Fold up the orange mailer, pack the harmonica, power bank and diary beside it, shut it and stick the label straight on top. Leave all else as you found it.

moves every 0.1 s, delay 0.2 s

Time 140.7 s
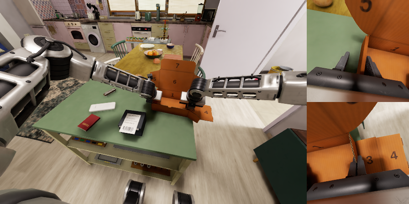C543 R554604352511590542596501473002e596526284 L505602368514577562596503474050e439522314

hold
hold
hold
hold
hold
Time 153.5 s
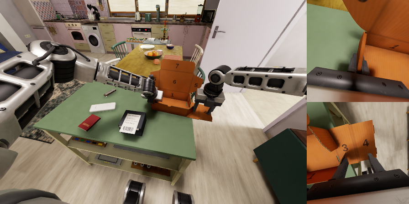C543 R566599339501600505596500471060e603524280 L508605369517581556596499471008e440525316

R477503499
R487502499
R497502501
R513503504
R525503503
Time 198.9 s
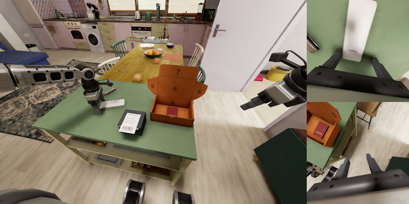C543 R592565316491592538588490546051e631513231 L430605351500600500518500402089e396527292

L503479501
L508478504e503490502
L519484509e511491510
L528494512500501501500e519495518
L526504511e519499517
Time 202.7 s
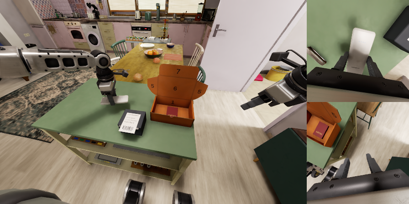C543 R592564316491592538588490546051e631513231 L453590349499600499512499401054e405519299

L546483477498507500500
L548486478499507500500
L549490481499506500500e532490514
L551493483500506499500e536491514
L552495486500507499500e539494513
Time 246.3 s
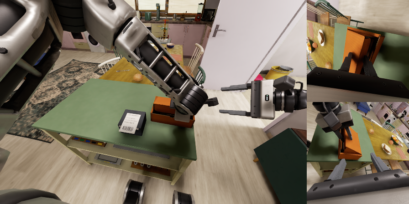C543 R569563321433551555517438577075e631547224 L534583328513577562483564425033e473493302

hold
hold
L500501500496500501503e499498499
L500501499493500502500
L500500499489500503500
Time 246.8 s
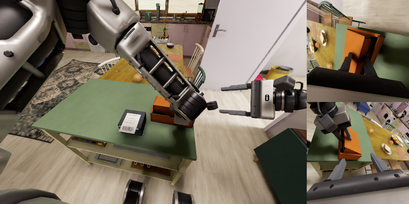C543 R569563320433551555517438577075e631547224 L534584327514576564484565426034e474494302

L500501498484500503500
L499501498482500503500
L499502498482500504500
L499503498482500504500
L500503498482499504500
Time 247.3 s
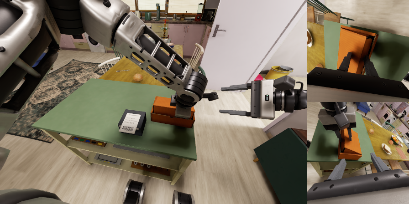C543 R569563321433551555517438577075e631547224 L533583326508591540480541411038e468495305

L500503498482500504500
L499504498482500504500
L499506498482500503500e501519507
L499508498483500503500
L499510498487500503500
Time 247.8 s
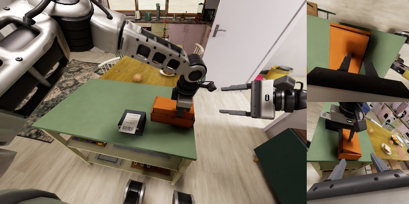C543 R569563320434551555517438577075e631547224 L533584325502599513479513403036e465503309

L499512498491500503500
L500512499495500502500
L500510500
L500507500
hold
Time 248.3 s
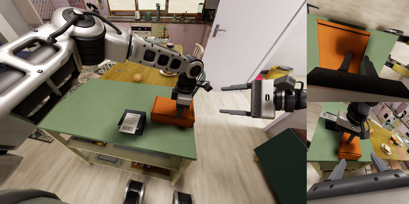C543 R569563320434551555517438577075e631547224 L533589324498600495479494402036e467511311

hold
hold
R500497500e500494500 L500498500e500496500
R500490500e500487500 L500492500e500489500
R500482500e500481500 L500483500e500482500
R500476500e500478500 L500477500e499477500
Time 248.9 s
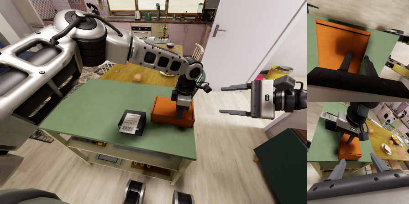C543 R568563320433551555517438577075e631548224 L533590324498600495479494402036e468512311

R500472500e500475501 L500472500e499474499
R500473500e500476501 L499473500e499475499
R500478500e500479500 L500477500e499478500
R500479500e500479500 L500478501e499479500
R500479500e500479500 L500479501e500479500
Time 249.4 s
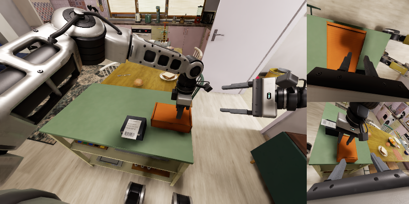C543 R569561320434551555517438577075e631548224 L533588324498600495479494402036e468512311

R500478500e500479500 L500479500e499478500
R500479500e500478500 L500479500e500478500
R500479500e500478500 L500479500e500478500
R500482500e500479499 L500482500e500480500
R500489500e500483499 L500489500e501485501
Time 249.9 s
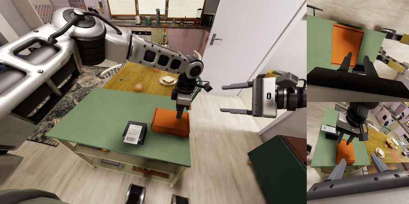C543 R569562320433551555517438577075e631548224 L533589324498600495479494402036e468512311

L500496500
hold
hold
R500498500
hold
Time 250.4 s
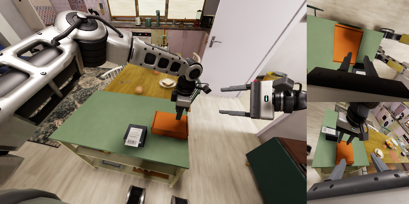C543 R569564320433551555517438577075e631547224 L533591324498600495479494402036e468512311

B499500502
B492500513
B482500531
L499499499 B472499548
R498499500 L498499499 B466498558
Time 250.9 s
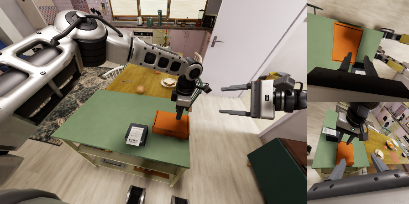C543 R568563320433551555517438577075e631547224 L533590324498600494479494402036e468512310

B464498560
B468498554
B475499541
B486500523
R501500500 L501501501
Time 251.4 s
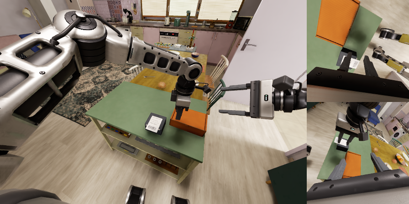C543 R568563321434551555517438577075e631547225 L533590324498600495479495402036e468512311

R502500500 L502501501
hold
hold
hold
hold
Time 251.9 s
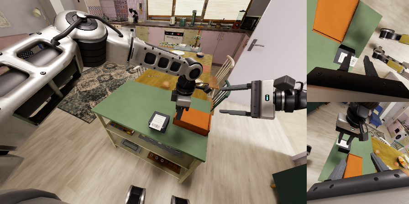C543 R569563320433551555517438577075e631547224 L533590324498600495479494402036e468512311

R501497505499500499496 L497502499504501498496
R501495510497501498500 L493505497508501496500
R502501515492503496496 L489508496513502495500
R503510517488504494500 L486510494516502494500
R504517517486505493496 L485510493518503493500
R504520515485506492500 L485510493518503492500
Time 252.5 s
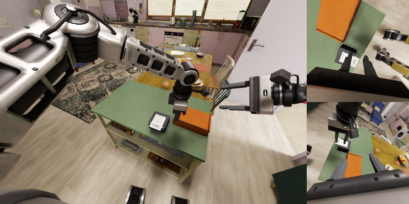C543 R569563324436556553516442580067e630549230 L530593323503600506477506403032e464508311

R504522514485507491496 L484510493518503493497
R505522514485507491500 L484510493518502493500e493500501
R505522514485507491496 L485509492518502493500e492511505
R504523514485507491500 L485509493518502493500
R504523513486508490496 L486508493518503494500
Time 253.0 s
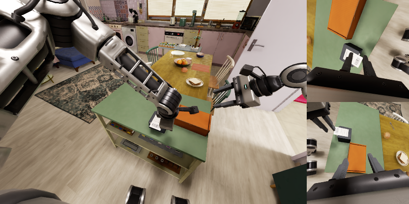C543 R571573332451577541519463591059e625551246 L522598320517591538475541412029e459501309

R505522513487508490500 L486508494519503493500e498530509
R505522512487508490496 L486508493519502493500e493543511
R504522512487508489500 L485508493519502493500e488552510
R504521512487509488496 L486508493519502494500e489555506
R505520513488509488500 L485509494519501494500e489554502
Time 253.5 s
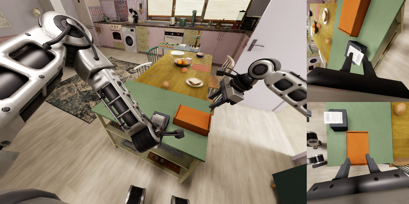C543 R574586340472594522529486595047e615550264 L513603315530569566479573434029e454521315

R505521513489509489496 L485510494519501494500e490554497
R505520512490509489500 L485510495520501494500e487553493
R504516509491507490496 L487512497520501495500e487551489
R502511506494505493500 L489515500518501495500e487544487
R501506503497502496496 L493516503513501496500e487533488
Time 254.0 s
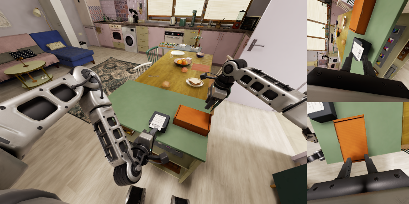C543 R577597347495600504542499591035e601548277 L505609312538538584487592464029e448549312

L497515505508501498500e488523490
R500500500500500500496 L499509505504500499500e492512494
R500500500 L500503502
R500500500501500500496
hold
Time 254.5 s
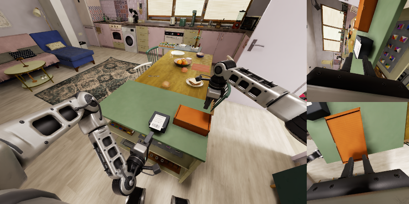C543 R577599348500600500545500589027e599548279 L502615313540521589491598481029e443560308

R500500500500500500496
hold
hold
L501502505
L503504510e494502499
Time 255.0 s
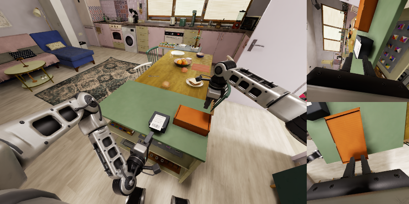C543 R577600348500600500545500589019e599548279 L502615313540521589492598481029e443560308

L504507516e489504497
L505509519500499500500e488506495
L506507519e488506495
L506505517e489506495
L506503515e489506495
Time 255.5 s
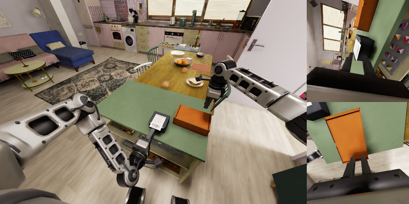C543 R577599348500600500545500589019e599548279 L504618320539521590492598481029e440562307

L506501514e491505495
L504501511e493504496
L503501507e495503497
Le497503498
L500500501
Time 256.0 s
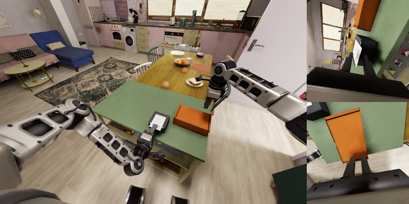C543 R577599348500600500545500589019e599548279 L507620328539521590492598481029e434565304

L500500500
hold
L500500500500500500496
hold
L500500500500500500496
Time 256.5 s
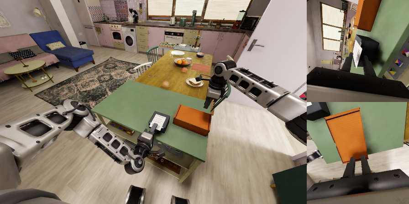C543 R577599348500600500545500589019e599548279 L508619328539521590492598481029e434565304

hold
L500500500500500500496
hold
L500500500500500500496
hold
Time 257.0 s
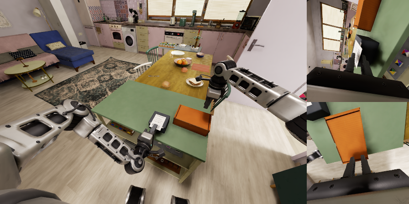C543 R577599348500600500545500589019e599548279 L507619328539521590492598481017e434565304

L500500500500500500496
hold
L500500500500500500497
hold
L500500500500500500497
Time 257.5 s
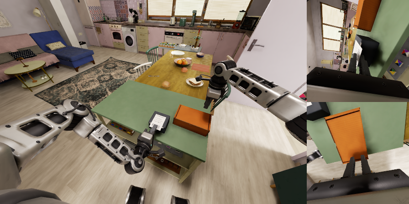C543 R577599348500600500545500589019e599548279 L507619328539521590492598481002e434565304

hold
hold
L500500498
L499496498e493501498
L498489496e487501496
